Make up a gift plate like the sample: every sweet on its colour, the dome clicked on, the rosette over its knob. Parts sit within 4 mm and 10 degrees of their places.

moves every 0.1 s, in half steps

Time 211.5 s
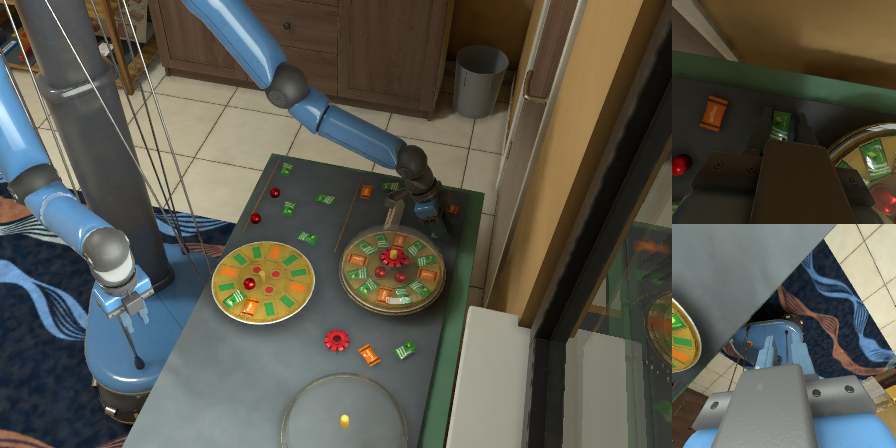C548 R405774431500600500424500434023e351734488 L572796510545589487472500404033e477715545

L500516500
hold
L500506500
L502504500500500498497
hold
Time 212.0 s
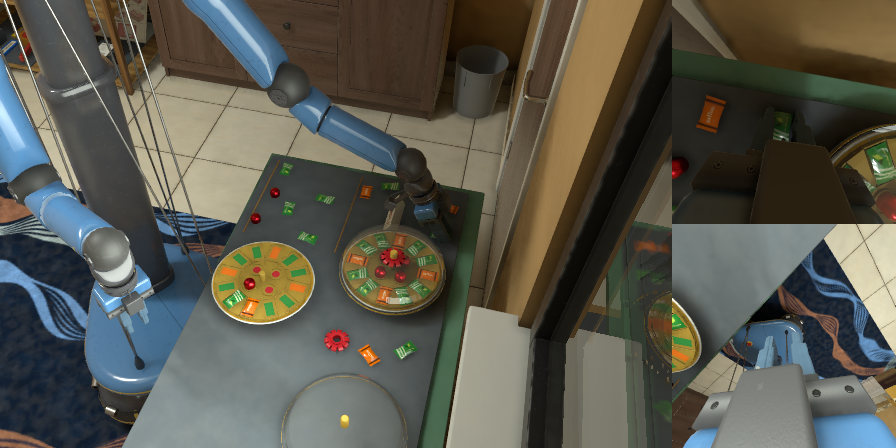C548 R405774431500600500424500434023e351734488 L572797510545588487472500404027e478714545

L500502500500500500497
hold
hold
L502466500
L496426496500502500500
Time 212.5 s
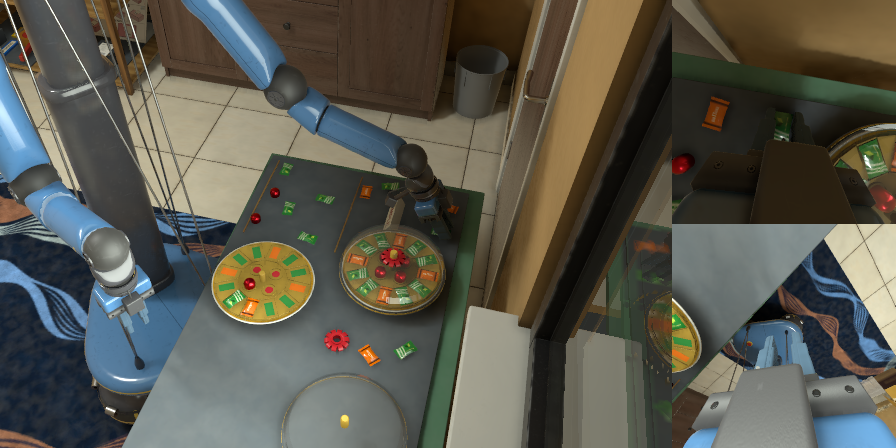C548 R405774431500600500424500434023e351734488 L572792510545588487472500404026e476716546

L467410479500510502500
L437412462502518504500
L414428449504524504500
L400450439504528506500
L392472433502532506500
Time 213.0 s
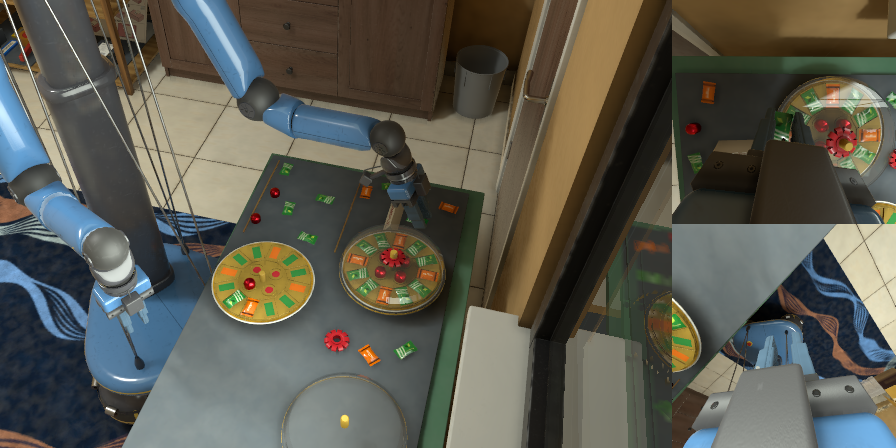C548 R405774431500600500424500434023e351734488 L555773499540590482456501410026e461725547

L390488429500534504500
L386500429500534504500
L386506429500534504500
L386512429500534504500
L386516431500534502500
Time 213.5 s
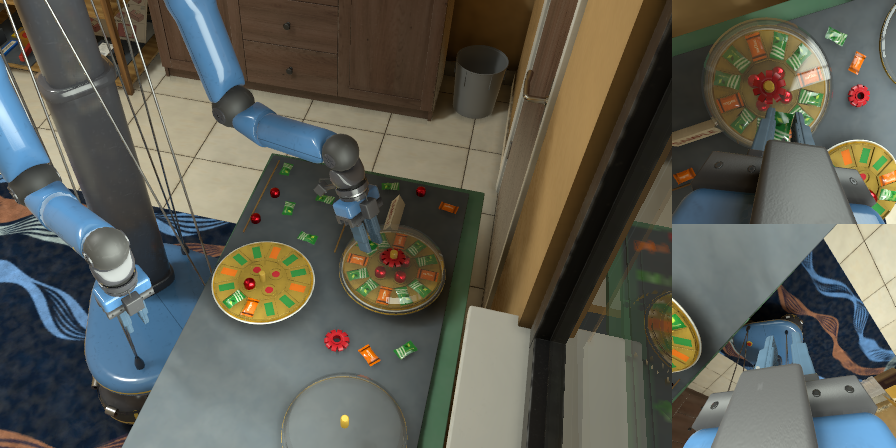C548 R405774431500600500424500434023e351734488 L521772478529591471428500430026e446731548

L386516431498534500500
L388516431496534500500
L388518431496534500500
L388518431496532500500
L388522433496532500500
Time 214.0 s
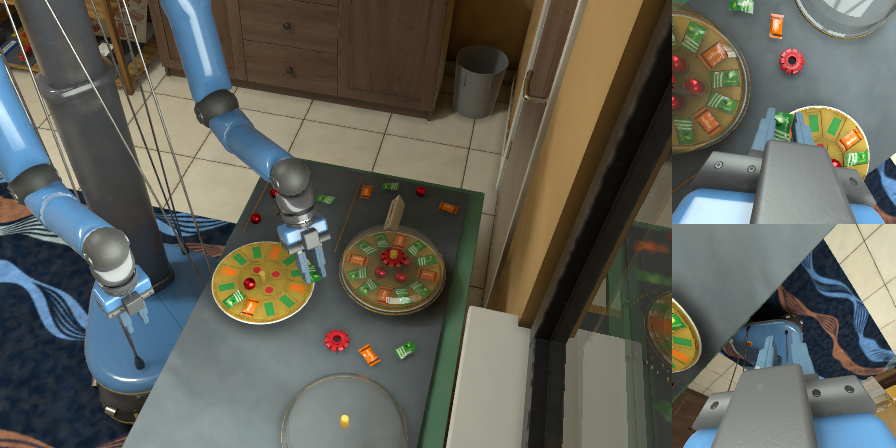C548 R405774431500600500424500434023e351734488 L490777460519590461410500456026e436733549

L392522433494532498500
L402524441494530498500
L418524450496524498500
L451518469498514500500
L484508488498506500500
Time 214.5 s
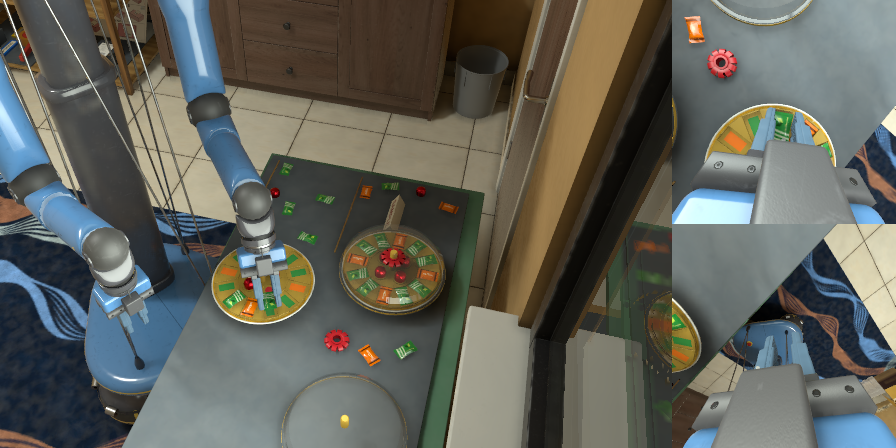C548 R405774431500600500424500434023e351734488 L470782447512588455403500475026e432733547

hold
hold
hold
hold
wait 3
L500502502
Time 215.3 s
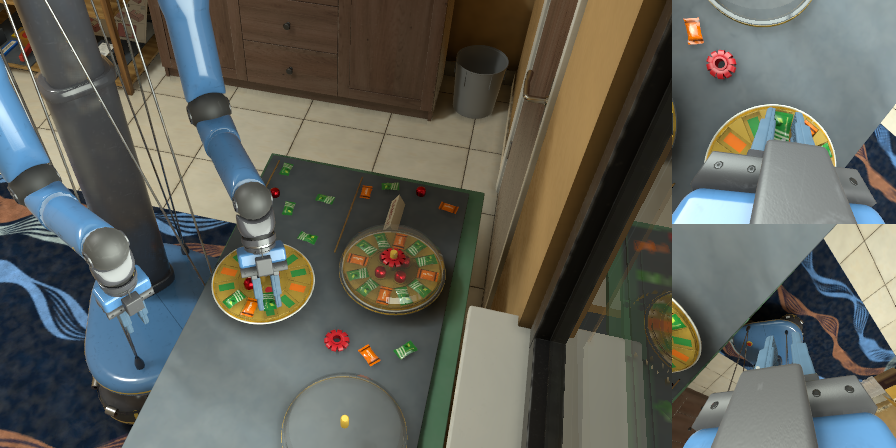C548 R405774431500600500424500434023e351734488 L470782447512588454403500476026e432733547

hold
hold
hold
L498512500
L500522500
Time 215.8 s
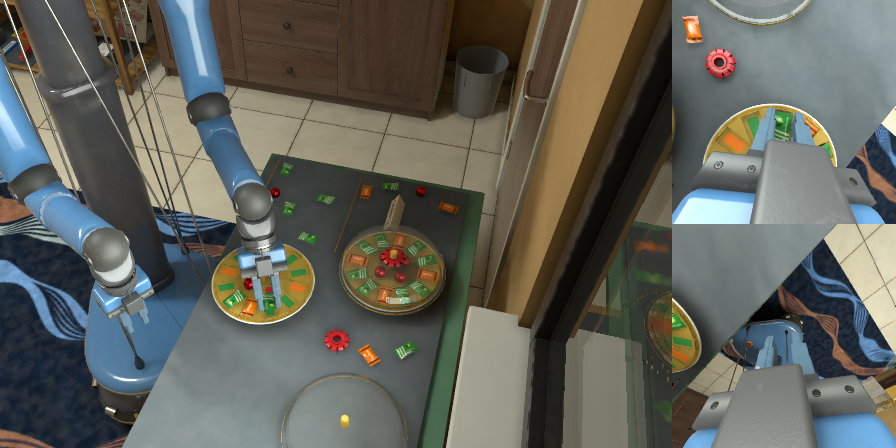C548 R405774431500600500424500434023e351734488 L470783447512588454403500476026e432733548

L500522502
L500518502
L500514500
L500510500500500500505
hold
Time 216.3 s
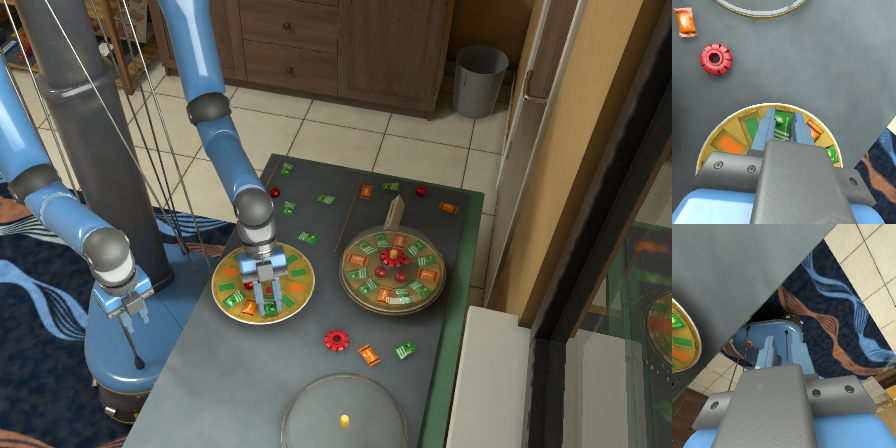C548 R405774431500600500424500434023e351734488 L470786447512588454403500476026e432733548

hold
hold
hold
hold
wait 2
L500468500
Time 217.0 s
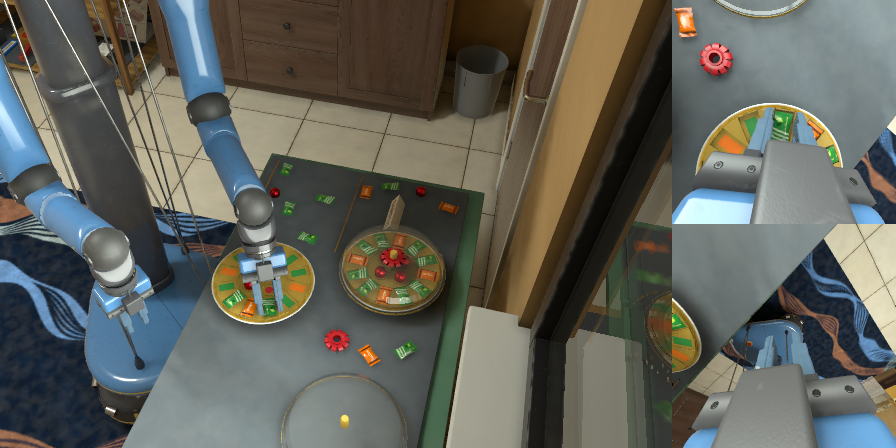C548 R405774431500600500424500434023e351734488 L470786447512588454403500476031e432733548

L506434504500498500503
L537426529502492502500
L572438556504484502500
L590462571504478502500
L598486575502478502500
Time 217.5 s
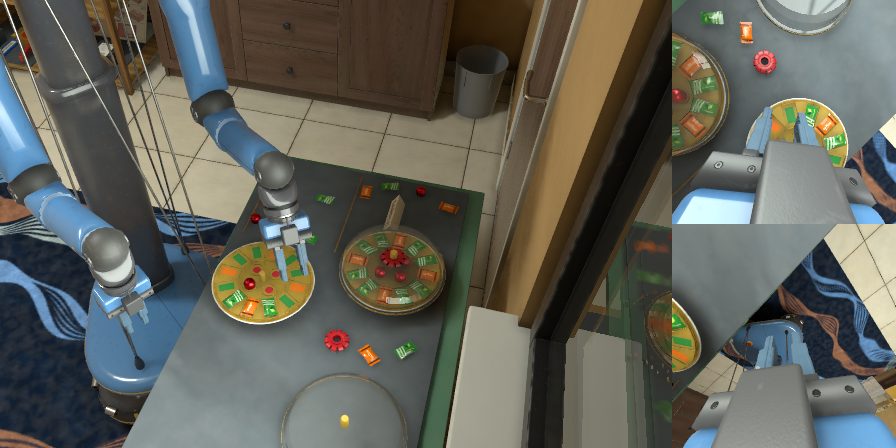C548 R405774431500600500424500434023e351734488 L483770458515589457406500465034e434733550

L598500575502478502500
L598504575504476500500
L596508575504476500500
L596510575502478500500
L598512575502478500500
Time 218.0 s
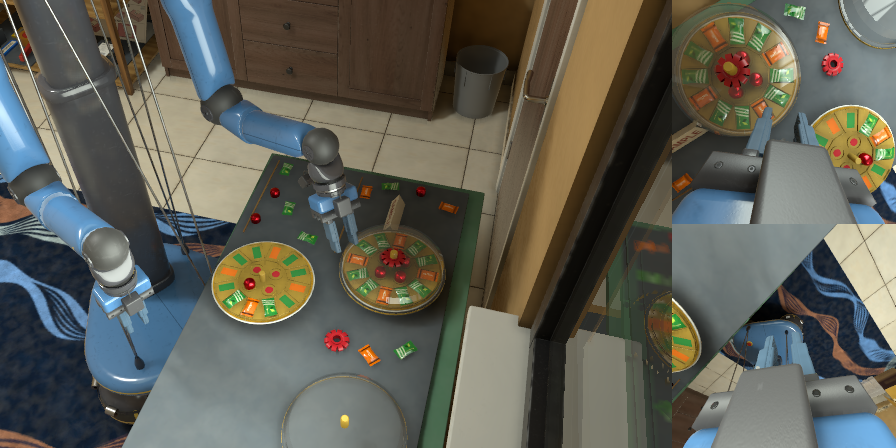C548 R405774431500600500424500434023e351734488 L512771480523590464417499445034e439733553

L598514575502476500500
L598514575502476498500
L596514573502476498500
L596514573500476498500
L596514575500478498500
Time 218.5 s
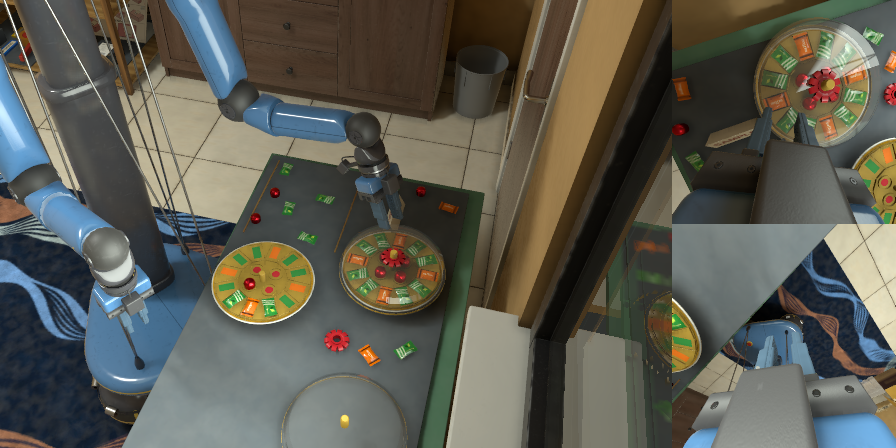C548 R405774431500600500424500434023e351734488 L539774501531590470431500428034e448731554

L596518575500478498500
L596520573500476498500
L596524573500476496500
L594530573500478496500
L592538571498478496500
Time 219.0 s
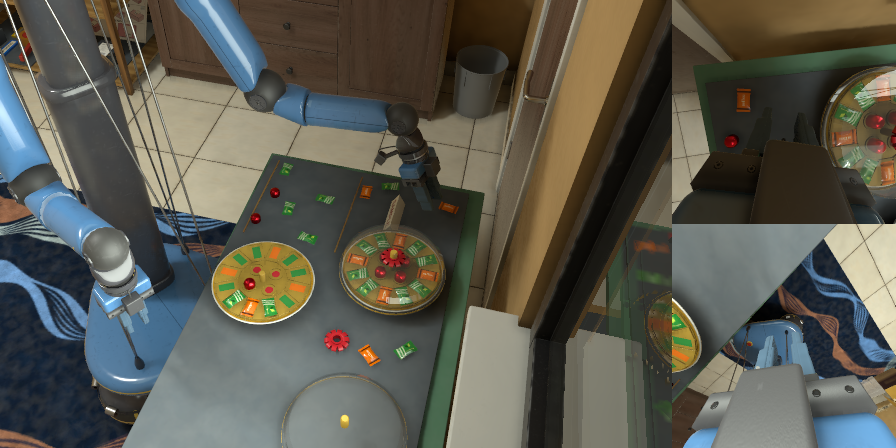C548 R405774431500600500424500434023e351734488 L563779520538590476446500416034e464725556

L588546567498480496500
L574552556500484498500
L555550540500486498500
L529532521
L508512504500498498500
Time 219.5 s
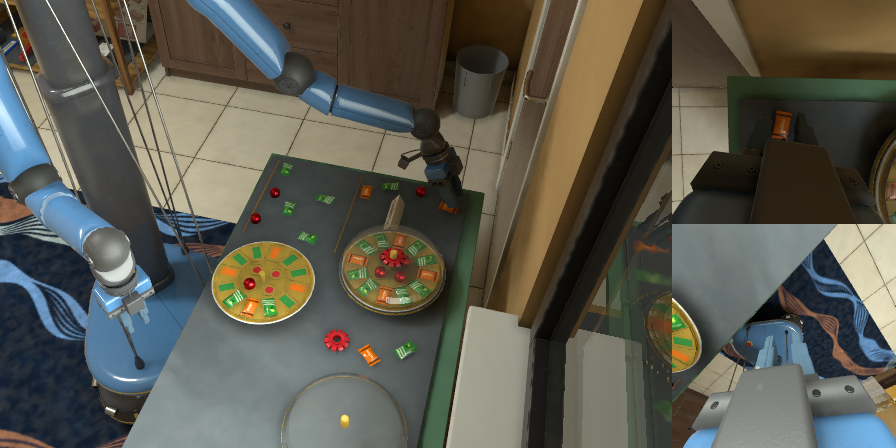C548 R405774431500600500424500434023e351734488 L580791533542589480458500409034e480715558

hold
hold
hold
hold
hold
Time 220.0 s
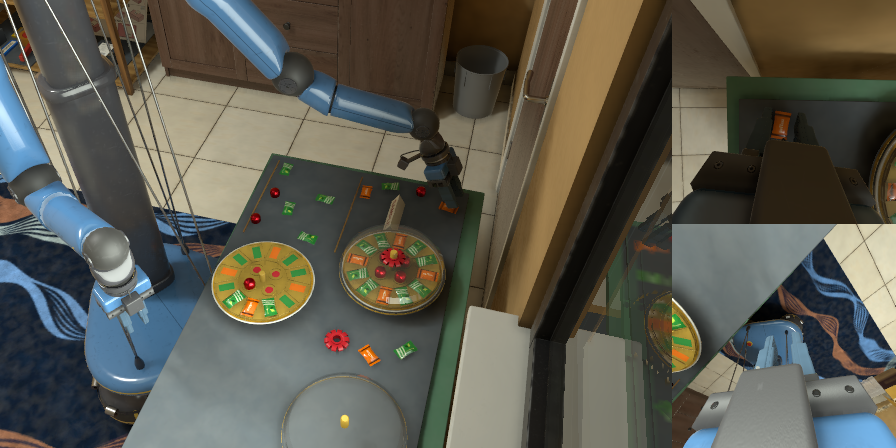C548 R405774431500600500424500434023e351734488 L580791533543588480458500409034e480715557

hold
L498518500
L498530500500502500500
L498530500
L500524502500500500497
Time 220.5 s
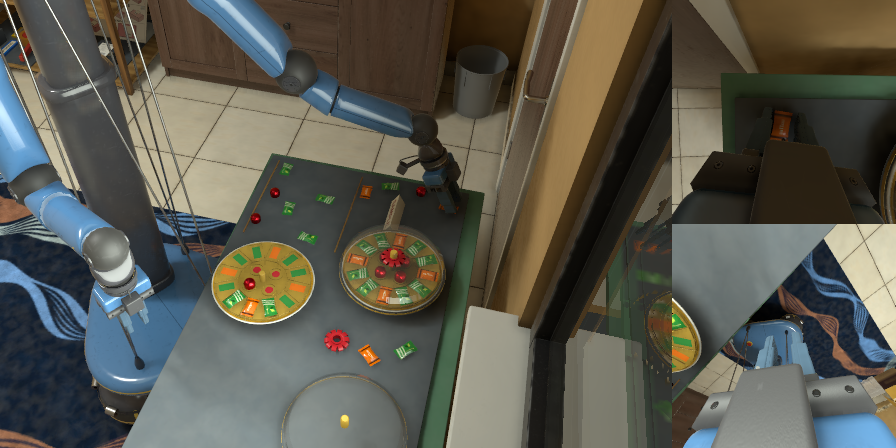C548 R405774431500600500424500434023e351734488 L579796533542588480457500410034e482714557

L500518502500500500496
L502508500
hold
hold
L500504500500500500497
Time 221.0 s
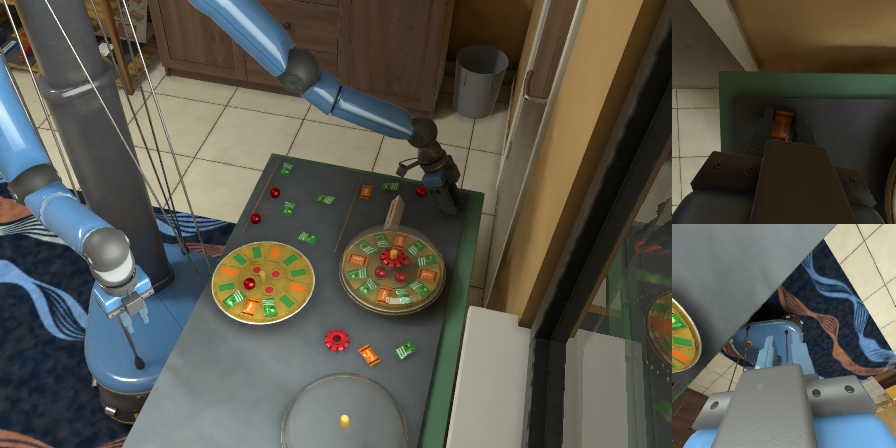C548 R405774431500600500424500434023e351734488 L579797533543588480457500410027e483713557

L502504500
L502504500500500500497
hold
hold
L500472500
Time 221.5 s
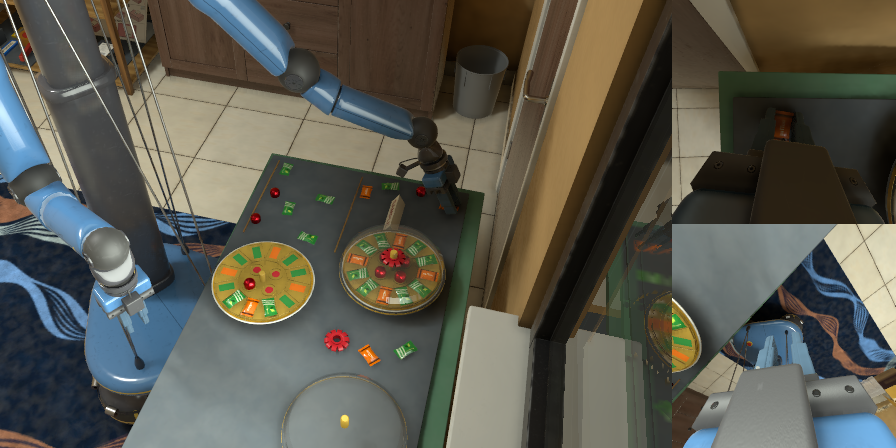C548 R405774431500600500424500434023e351734488 L579797533542588480457500410025e483712557

L496442496
L467436477500498500500
L439444454
L422450442500496500500
L414456435500496500500
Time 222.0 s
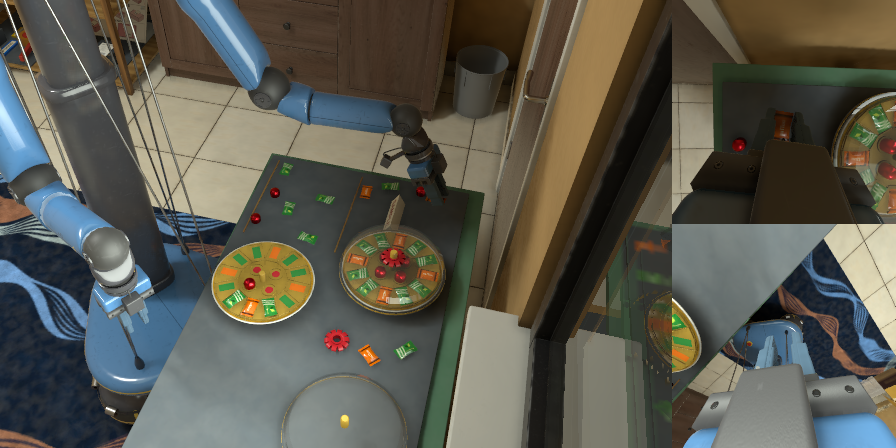C548 R405774431500600500424500434023e351734488 L569781525543588481459500409025e466724556

L406466431500496500500
L402476427500494502500
L402484427500494502500
L400490425500496500500
L400496425498496500500
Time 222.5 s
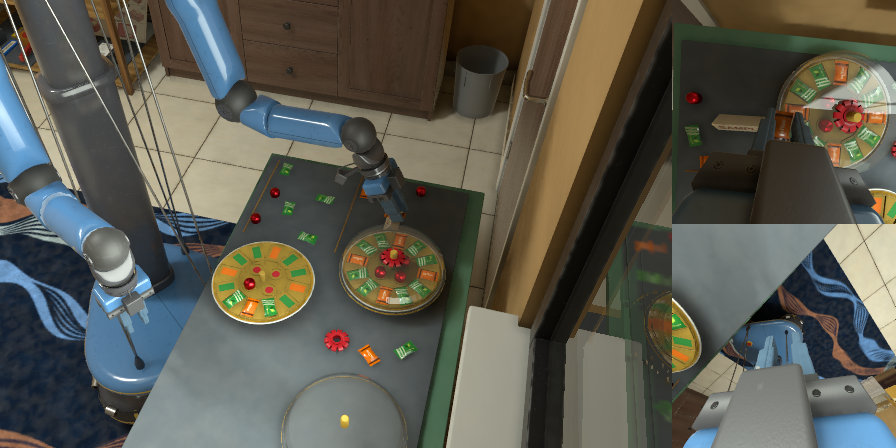C548 R405774431500600500424500434023e351734488 L539774503544588483464500407025e447732554

L400500425498494502500
L400500425
L400502427500496500500
L402504427500494500500
L402508427
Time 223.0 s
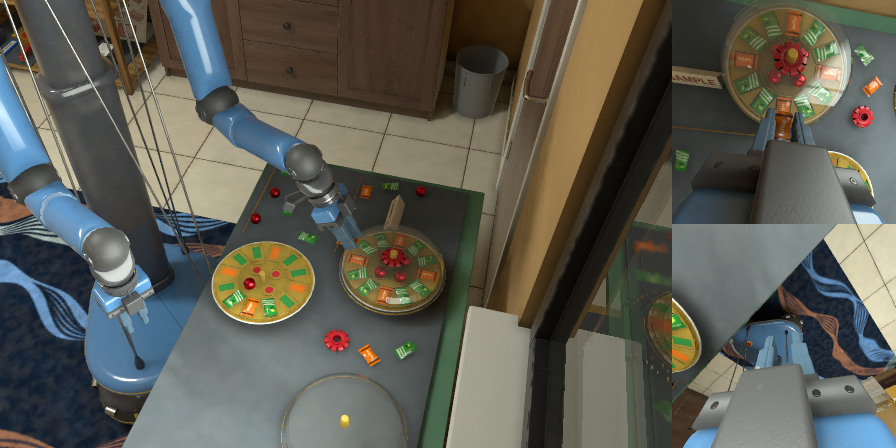C548 R405774431500600500424500434023e351734488 L512774483545588485469500405025e436734553

L404512427500496500500
L404520427500496500500
L410526433500496502500
L424534446500496502500
L447532462
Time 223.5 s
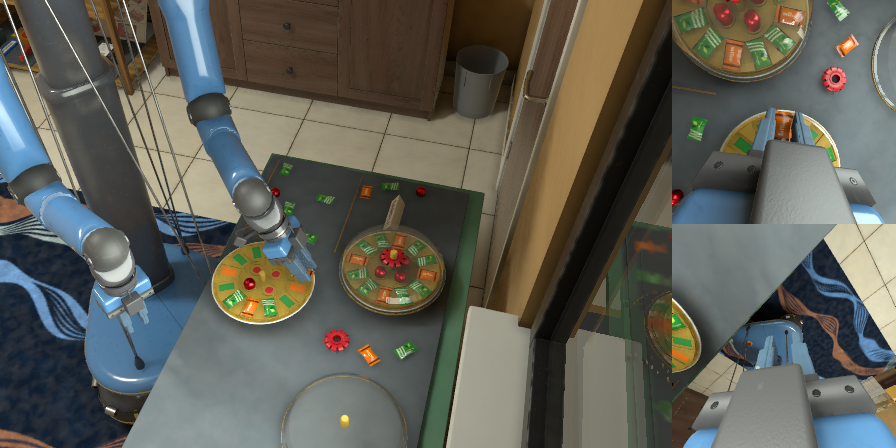C548 R405774431500600500424500434023e351734488 L488780465545588488473501404025e432733547

L475520481
hold
hold
hold
hold
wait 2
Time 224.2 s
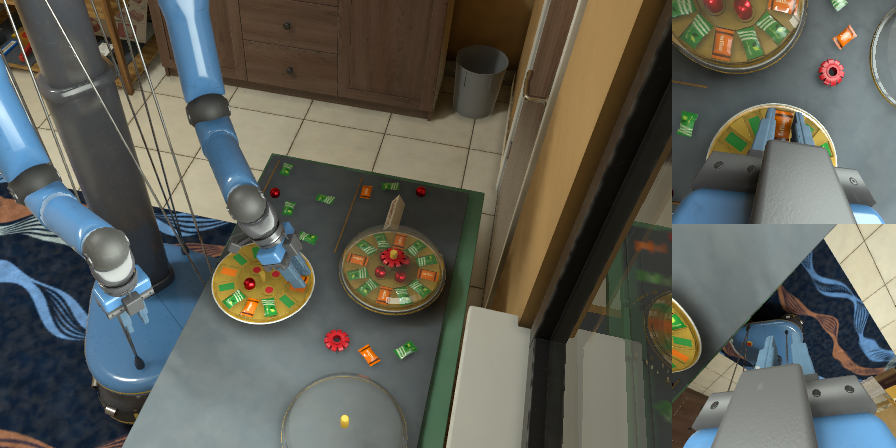C548 R405774431500600500424500434023e351734488 L487781464545588487472500404025e432733546

L498512500
L498522498
L500524498
L500518498
L500512500
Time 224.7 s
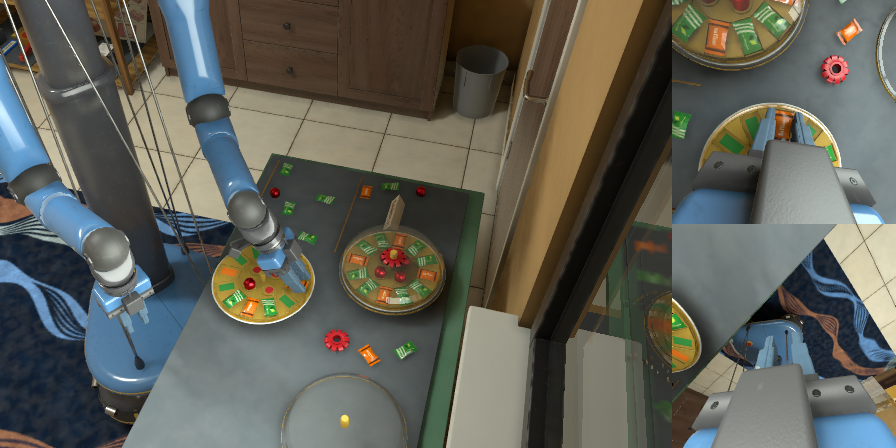C548 R405774431500600500424500434023e351734488 L487785464545588487472500404025e432733546

L500508500500500500505
hold
hold
hold
hold
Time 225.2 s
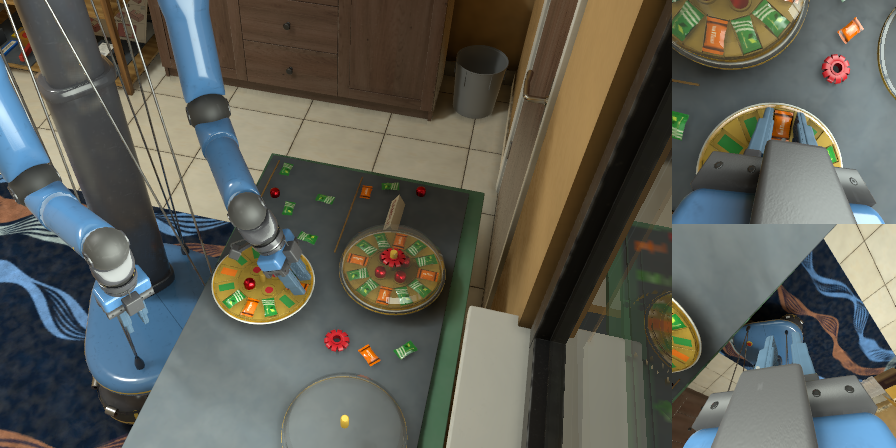C548 R405774431500600500424500434023e351734488 L487786464545588487472500404030e432733546

hold
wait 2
L500476500
L500456508500500502503
L504468552504502516500
L505496598511506530500
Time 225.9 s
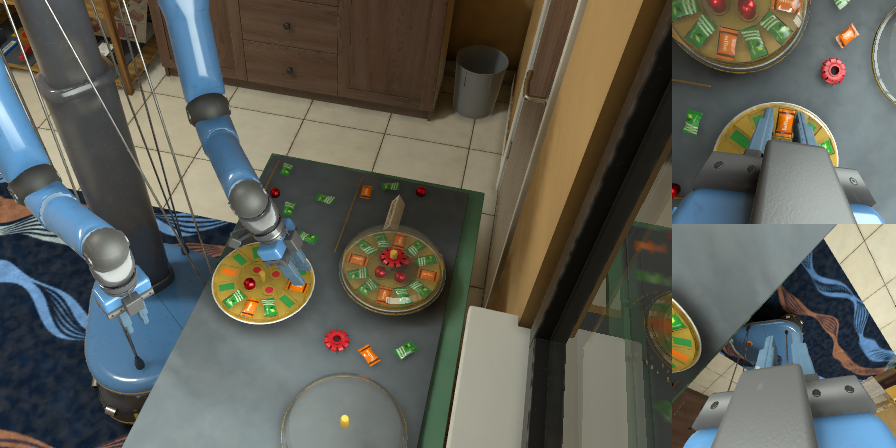C548 R405775431500600500424500434023e351734488 L487780468540591488472500404030e432733549

L507512618513508534500
L508520620513508534500
L505530618513508536500
L505538610511508534500
L505546588509508526500
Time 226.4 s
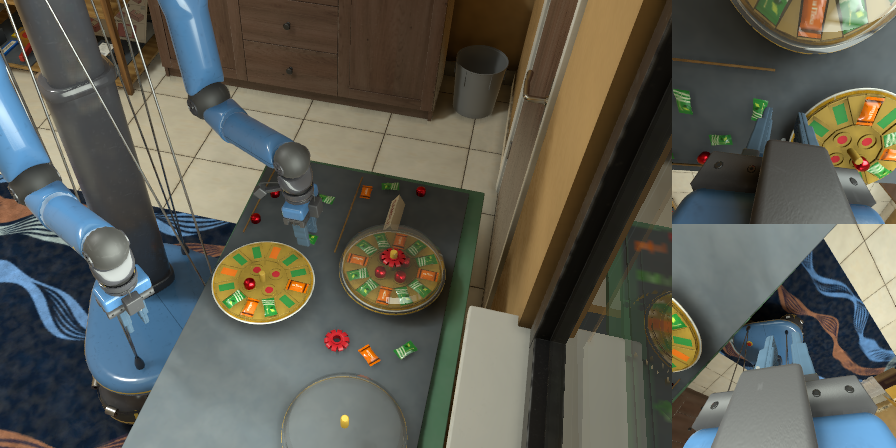C548 R405774431500600500424500434023e351734488 L489785500509600497464500407033e430735561

L502552562507504518500
L503536532504502510500
hold
L500502500
hold
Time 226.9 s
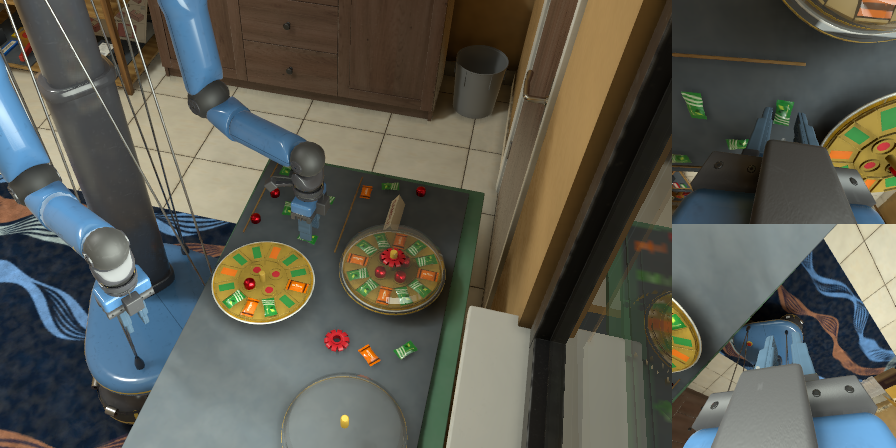C548 R405774431500600500424500434023e351734488 L489792508500600500462500408033e429735562

hold
hold
L502518500
L502532500
L500530500
